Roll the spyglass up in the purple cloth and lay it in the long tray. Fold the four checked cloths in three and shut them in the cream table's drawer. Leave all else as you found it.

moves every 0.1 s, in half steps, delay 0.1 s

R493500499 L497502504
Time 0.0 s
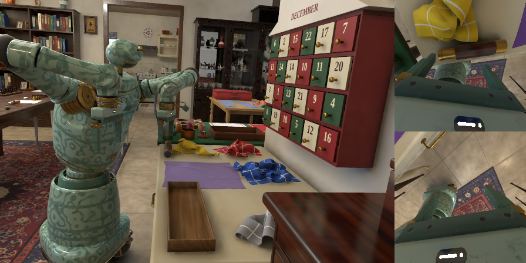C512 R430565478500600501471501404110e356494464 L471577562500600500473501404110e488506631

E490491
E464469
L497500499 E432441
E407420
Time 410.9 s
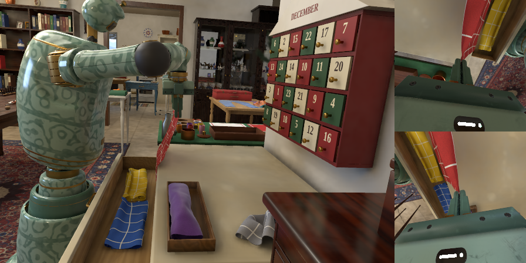C512 R487544508503600500599497511003e467494436 L481544565503600500401503489003e449489632

R533536506500500502500 L532536502500500502500
R532536504500500502500 L532536504500500502500
R534536504500500502500 L534536504498500502500e517554480
R533536506500500502500 L534536502
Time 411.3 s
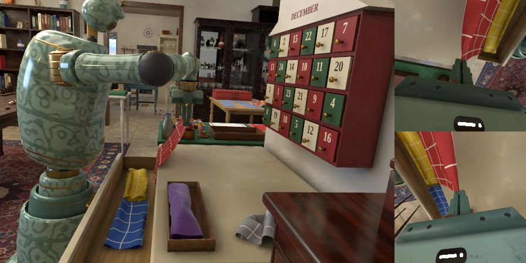C512 R495551509501600500599500511003e469500439 L488552566500600500401500489003e451496630

R531538506 L534538502500500500500
R534538504 L534538504500500500500
R536538505 L536538505
R536538505e509548537 L536538503
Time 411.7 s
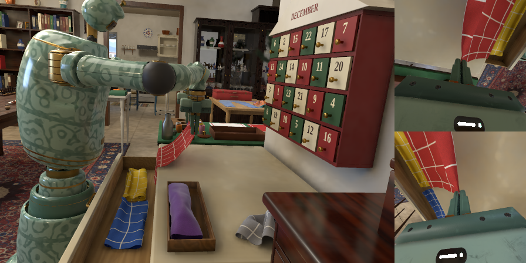C512 R503560510500600500599501511003e470506443 L496560567499600500401499489003e453503627

R534538504 L536538503
R532538504 L534538502
R528538504 L528536504
R524536505501500496500 L524534503501500496500
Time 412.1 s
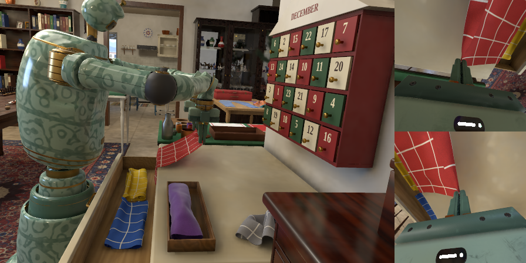C512 R510568510499600500599501511003e471512447 L504568568499600500401499489003e454509623

R518532504501500492500 L520532501501500492500
R514528502502500488500 L514530500500500488500
R512526502504500484500 L510526501500500484500
R506520501502500488500 L506518501502500488500
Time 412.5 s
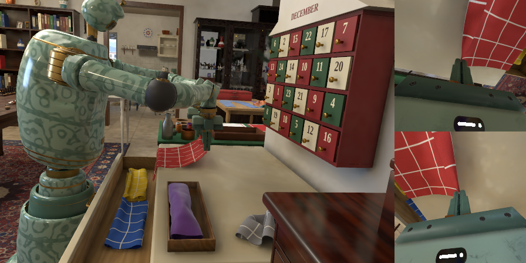C512 R515574511507600501599493511003e470517447 L508575568507600500401507489003e454514623

R502512500501500492500 L502512500501500492500
hold
hold
R496498499500500498500
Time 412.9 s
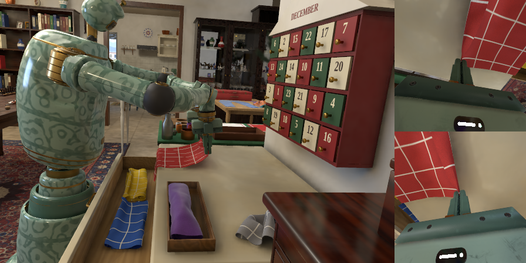C512 R515576511510600501599490511003e470518447 L509577568510599501401510489003e453515623

hold
hold
hold
hold
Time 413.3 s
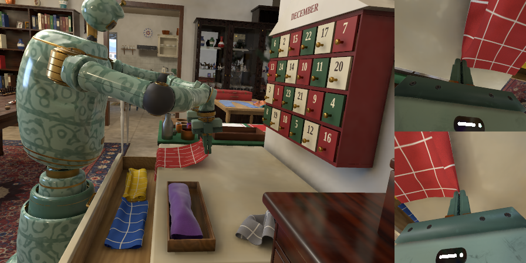C512 R515576511510599501599490511003e470518447 L509576568510599501401510489003e453515623

hold
hold
hold
hold
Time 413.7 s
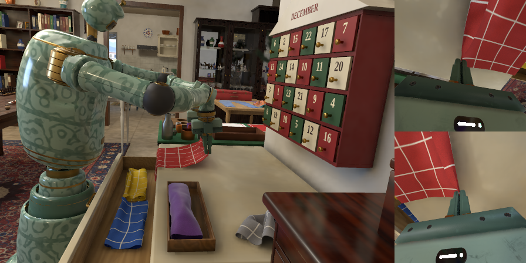C512 R515576511510599501599490511003e470518447 L509576568510599501401510489003e453515623

hold
L498500500
hold
hold
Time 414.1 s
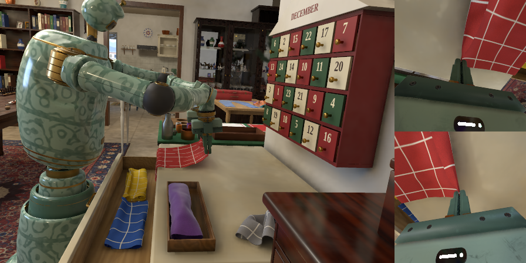C512 R515576511510599501599490511003e470518447 L509576568510599501401510489003e453515623

hold
hold
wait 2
R492500501 L492500499500500498500
R486500498500500498500 L486500498
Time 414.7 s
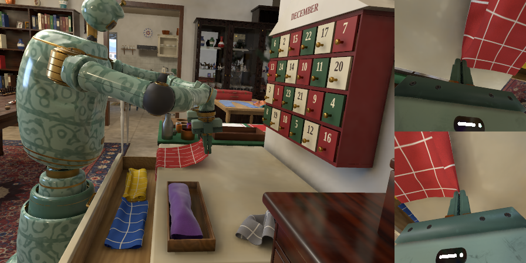C512 R515576511510599501599490511003e470518447 L509577568510599501401510489003e453515623

R478500497 L478500497501500496500
R470500496501500496500 L474498497
R466500496501500494500 L470500498501500496500
R466500496501500494500 L468500498501500494500
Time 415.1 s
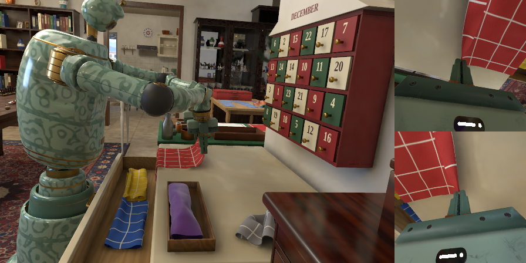C512 R510576510513599502598487511003e469519443 L504576568513599501401513489003e452515626

R466500498501500492500 L466502496501500492500
R466502498501500490500 L466502496501500490500
R466504496502500488500 L464504495502500488500
R466506496502500486500 L466506496502500486500
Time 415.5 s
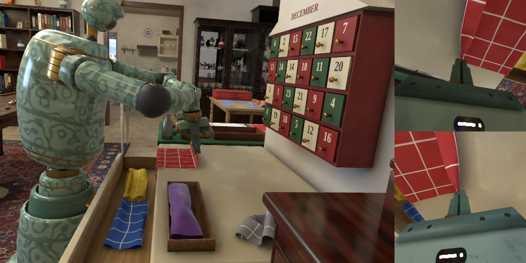C512 R503576510520598503597479511003e467519439 L498577567520598502403520489003e450515630

R468508496502500484500 L469508494502500484500
R468508498502500482500 L468510496504500482500
R470510496502500482500 L468510496504500482500
R468512496502500482500 L468510496503500480500
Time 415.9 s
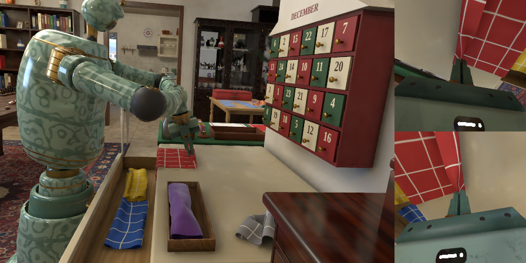C512 R498578509532595504594467511003e464522435 L492579566532595504406532490003e448517632

R470512496503500480500 L470514496503500480500
R470514498503500480500 L470514496502500482500
R472516498502500482500 L470516496502500482500
R472518496502500482500 L472516496502500482500
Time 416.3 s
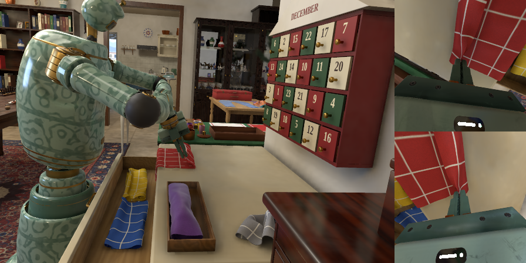C512 R492581508545589506589455510003e461526433 L487581566545589505411545490003e446521633

R470518496502500484500 L470520496502500484500
R470518498502500486500 L472518494502500486500
R472518498500500486500 L472520494502500486500
R474518499500500488500 L474518497502498488500
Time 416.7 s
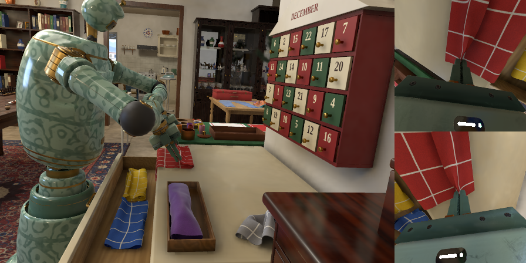C512 R487585508555583507583445509003e459532432 L482585565555584505417555491003e444527633

R480514497501500492500 L478514497501500492500
R486510498501500494500 L486510496503500494500
R490506499 L492506497
hold
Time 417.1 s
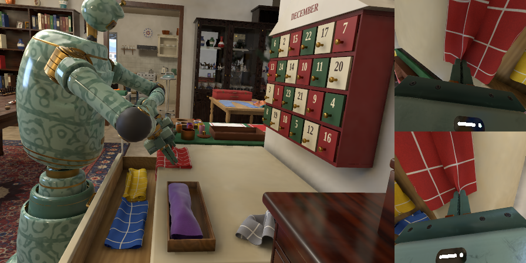C512 R485587507558581507580441509003e457535432 L479587565558581507420559491003e444530632

hold
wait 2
R496500501500500500511 L496500499500500500511
hold
hold
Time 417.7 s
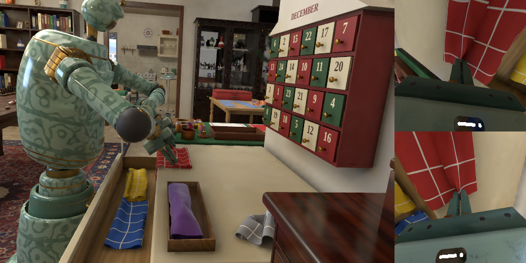C512 R485587508558581507580441509014e457535432 L479587565558581506420559491014e444530632

hold
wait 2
R494504499 L492502499
R490504499500500502500 L488504498500500502500
R482504498499500504500 L482504498499500504500
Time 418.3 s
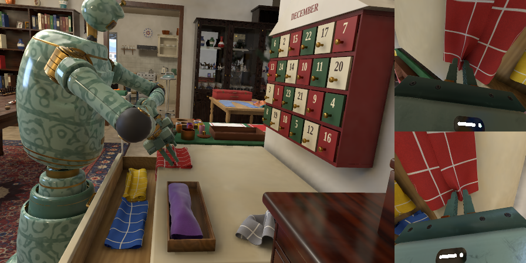C512 R484587508558581507580441509014e457535432 L479587565558581506420559491014e444530632

R476504499499500506500 L476504497499500506500
R472502498496500512500 L471502494498500512500
R470498498495500520500 L470498496499500520500
R480490497497502526500 L480488497499500524500
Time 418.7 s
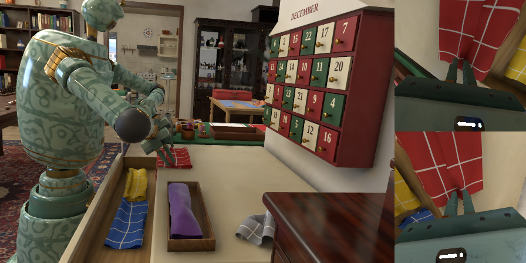C512 R480587507553585506584447510014e457535432 L474588564553585505416553491014e444530632

R492480499496502528500 L490480499496500528500
R504470502496500530500 L504470501496500530500
R513466506496500530500 L514466504498500532500
R521476507496500530500 L522474505496500530500
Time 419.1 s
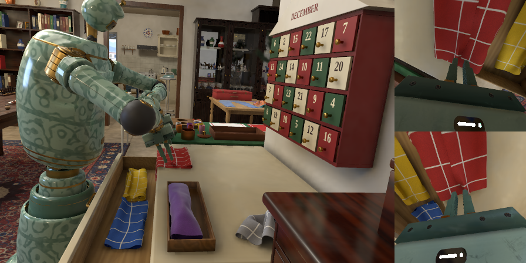C512 R480583507534594504593465510014e461527433 L474583565534594504407535490014e446521634

R527488508496500528500 L528488506496500528500
R533496508497500526500 L535496507497500526500
R541500509497500524500 L542500505497500524500
R547502510497500524500 L547502508497500522500
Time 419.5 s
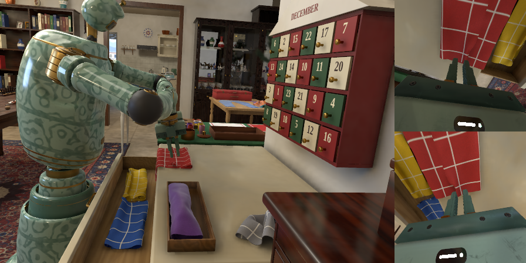C512 R487580509515599502598485511014e465522436 L481581566515599502402515489014e448518633

R547502512497500522500 L549502510497500520500
R539500509498500516500 L539500507498500516500
R526500505499500508500 L526500505499500510500
R510500501499500504500 L510500501
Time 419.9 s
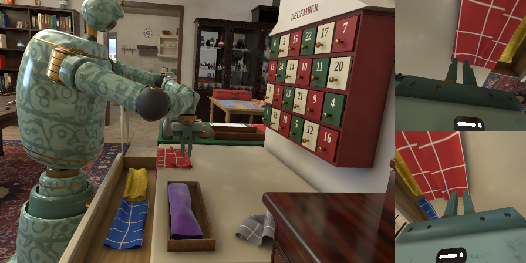C512 R496580511501600501599499511014e468521442 L491581568501600500401500489014e450517629

hold
hold
hold
R498508500500500498520 L498508500500500500520
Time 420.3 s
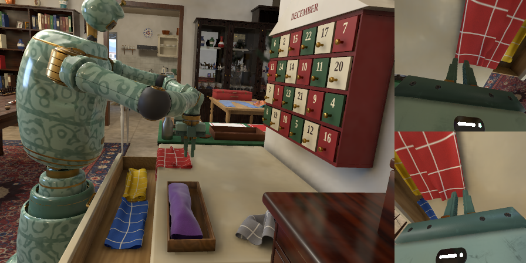C512 R497580511499600500599501511014e468521443 L492581568500600500401500489014e450517629

R498518500 L498516500
R500528500 L500528500
R500534500 L500534500
R498532500 L498534500
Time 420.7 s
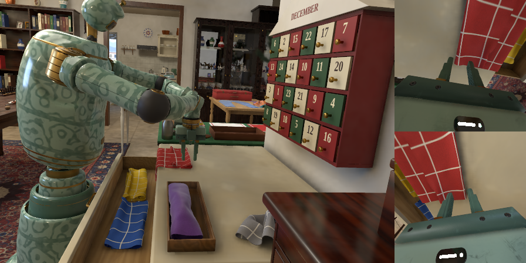C512 R498585511500600500599500511034e467525443 L492586568499600500401499489034e450520628

R498526500 L498526500500500498500
R498518500 L496520498
R496514499 L498514500
R496508499 L496508499
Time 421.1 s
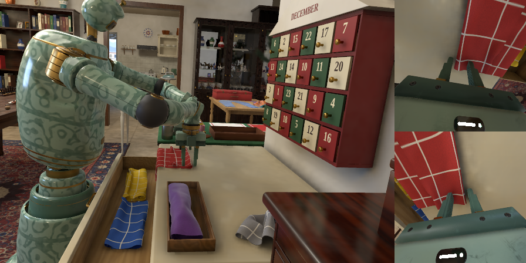C512 R498590511500600501599500511034e466527444 L492591568500600500401500489034e449523627

hold
hold
hold
R498504500500500500485 L498504500500500500486
hold
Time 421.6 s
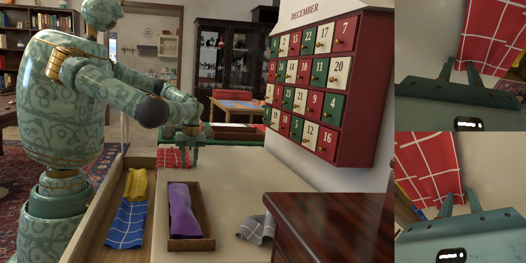C512 R498590511500600500599500511034e466527444 L492591568500600500401500489023e449523627

hold
L496504499500500500497
hold
hold
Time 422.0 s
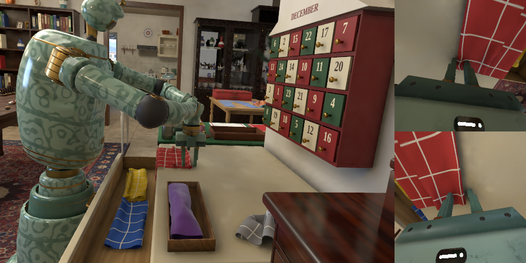C512 R498590511500600500599500511023e466527444 L492591568500600500401500489018e449523627

hold
hold
hold
hold
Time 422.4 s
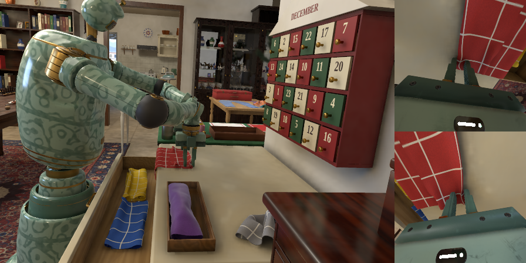C512 R498590511500600500599500511020e466527444 L492591568500600500401500489018e449523627

hold
hold
hold
hold
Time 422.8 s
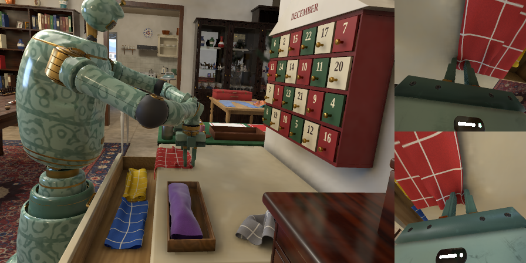C512 R498590511500600500599500511020e466527444 L492591568500600500401500489018e449523627

hold
hold
hold
hold
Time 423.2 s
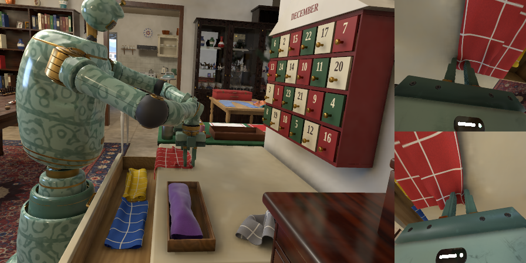C512 R498590511500600500599500511019e466527444 L492591568500600500401500489018e449523627

R498502500500500500490 L496504499500500500491
R498502500500500500490 L496504499500500500491
R498504500500500498491 L496504499500500500495
R496504499500500498495 L496504499500500500495
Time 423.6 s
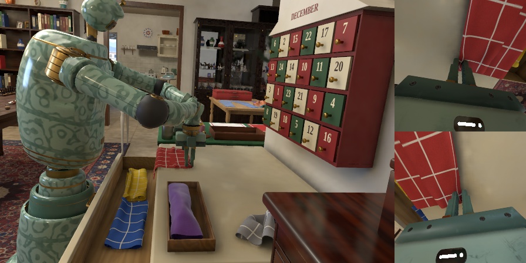C512 R498590511500600500599500511009e466527444 L492591568500600500401500489003e449523627

hold
hold
hold
hold
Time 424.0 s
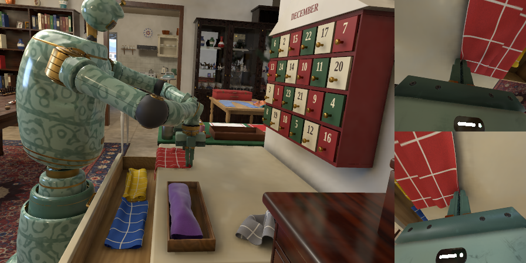C512 R498590511500600501599500511003e466527444 L492591568500600500401500489003e449523627

hold
hold
hold
hold
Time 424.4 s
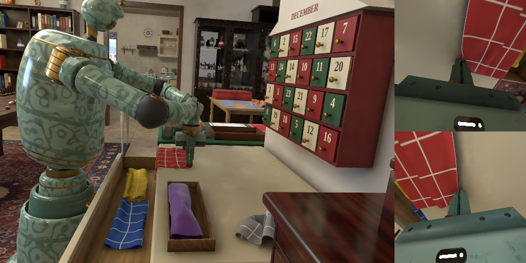C512 R498590511500600501599500511003e466527444 L492591568500600500401500489003e449523627

hold
hold
hold
hold
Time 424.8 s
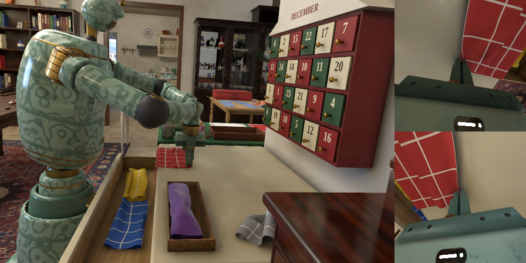C512 R498590511500600501599500511003e466527444 L492591568500600500401500489003e449523627

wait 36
R496494498 L496494501
R496484498 L496484501
R498466500 L494466501
R496450499 L492450499500500498500
R492440499498500498500 L492440499501500496500
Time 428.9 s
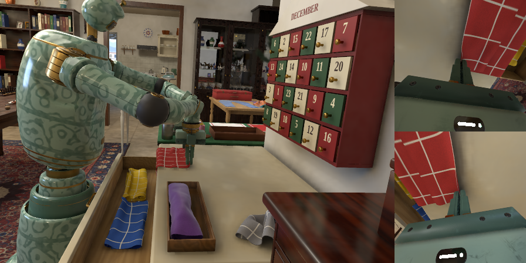C512 R498585511500600501599500511003e467523443 L492586568500600500401500489003e450519629

R488438498501500496500 L488438498502500496500
R486438498501500494500 L484438498502500496500
R482438496501500494500 L480438495501500496500
R480440495 L478440495501500496500
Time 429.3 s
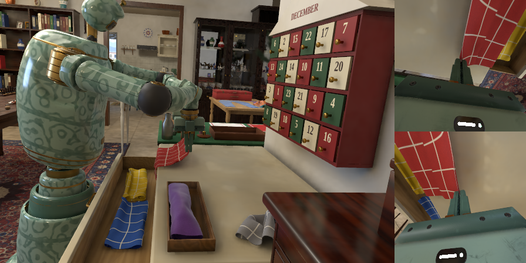C512 R496572510504600501599496511003e468515440 L490572568503600500401503489003e450511631

R478442495500500498500 L478442497501500496500
R475442493500500498500 L476442495
R472442494 L472442494500500498500
R471442494498500498500 L469444494
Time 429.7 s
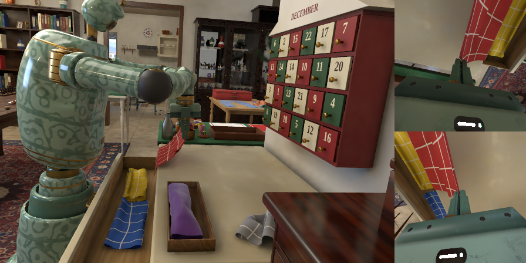C512 R491559509506600501599494511003e468506437 L486560567506600500401506489003e449502633

R469444494 L467446494
R467446494 L465448493502500500500
R465448491500500500500 L465448493
R463450491 L463450493
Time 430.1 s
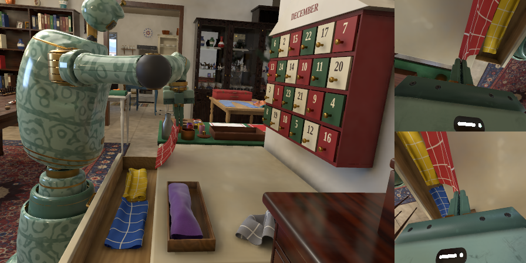C512 R485548508507600501599493511003e467497436 L479548566507600501401507489003e448492633

R465454493 L465454493500500500500
R472466496 L472468494
R480478497 L480480495
L488490496
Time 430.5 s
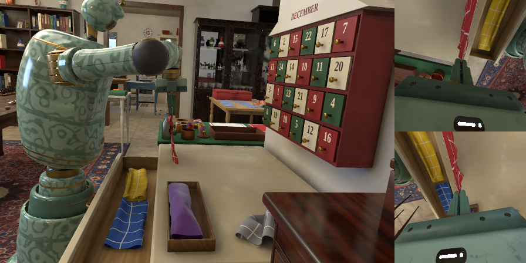C512 R479539507507600501599493511003e465490434 L473540564507600501401507489003e447486633

R494498499
hold
hold
hold
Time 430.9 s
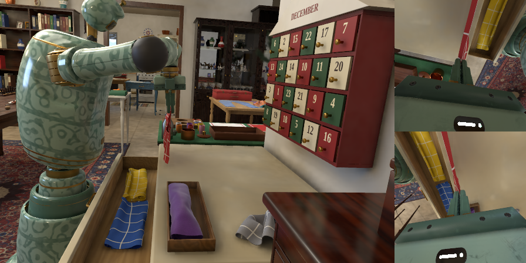C512 R478538507507600501599493511003e465490434 L472539564507600501401507489003e447485633

hold
hold
hold
hold
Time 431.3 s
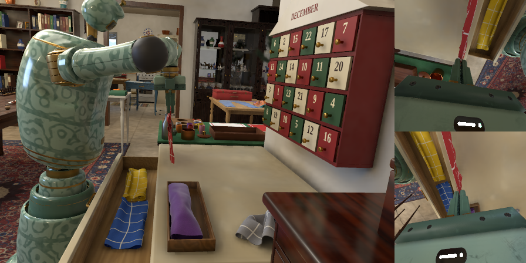C512 R478538507507600501599493511003e465490434 L472539564507600501401507489003e447485633

hold
hold
hold
hold
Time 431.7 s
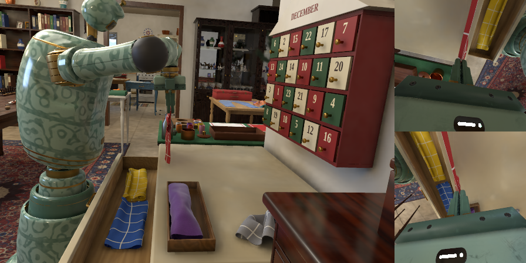C512 R478538507507600501599493511003e465490434 L472539564507600501401507489003e447485633

hold
hold
hold
hold
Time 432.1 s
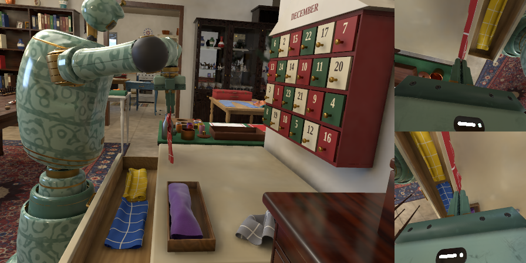C512 R478538507507600501599493511003e465490434 L472539564507600501401507489003e447485633

hold
hold
hold
hold
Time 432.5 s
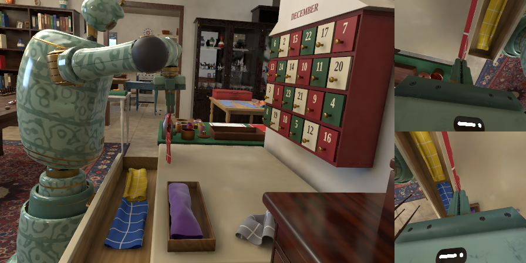C512 R478538507507600501599493511003e465490434 L472539564507600501401507489003e447485633

hold
hold
hold
hold
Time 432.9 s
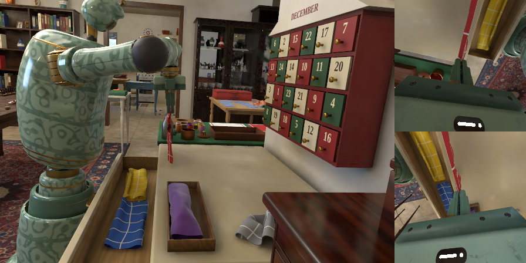C512 R478538507507600501599493511003e465490434 L472539564507600501401507489003e447485633

hold
hold
hold
hold
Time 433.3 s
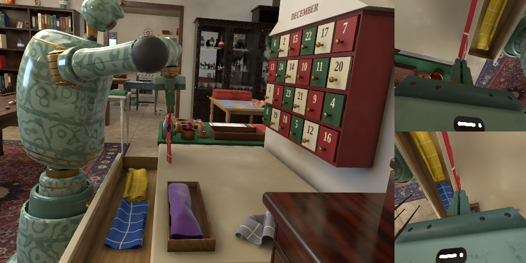C512 R478538507507600501599493511003e465490434 L472539564507600501401507489003e447485633

hold
hold
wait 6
B499500500
B489499500
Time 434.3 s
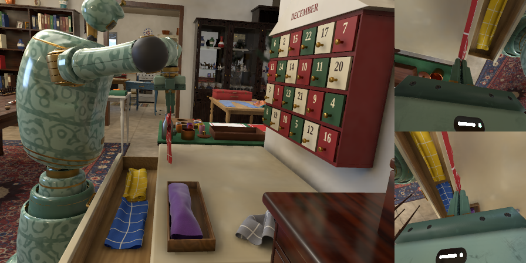C512 R478538507507600501599493511003e465490434 L472539564507600501401507489003e446485633

L496500499 B474497500
B462495500
B459494500
B465494500
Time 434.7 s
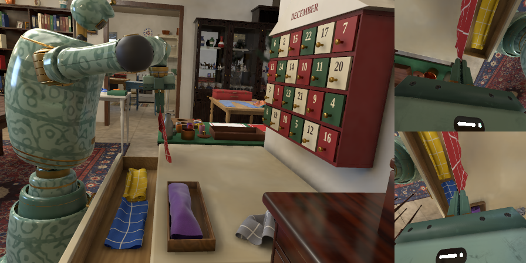C512 R464538503507600501599493511003e452490431 L458538561507600501401507489003e433485630

B478497499
hold
hold
hold
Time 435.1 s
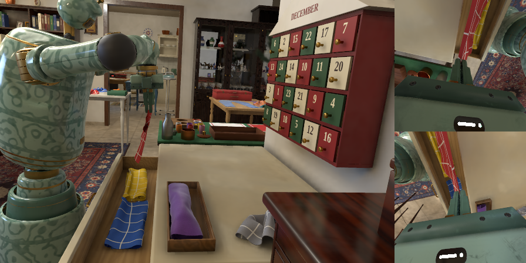C512 R460539502507600501599493511003e446490429 L454539560507600501401507489003e428485628

hold
hold
hold
R498502498 L498502502
